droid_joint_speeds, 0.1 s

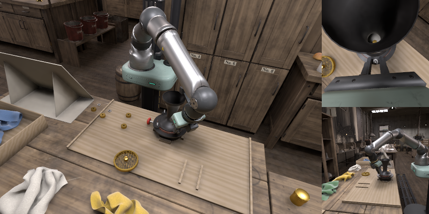R joints -30 57 21 63 -18 89 3, 482 369 88, -28 -31 -91, -74 67 0, 22. Torso joints 538. Camera 1011 462 610, -74 -24 -62, -36 93 6

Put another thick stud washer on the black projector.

[0.01, 0.01, -0.01, -0.18, 0.04, 0.15, 0.01, 0.80, 0.000]
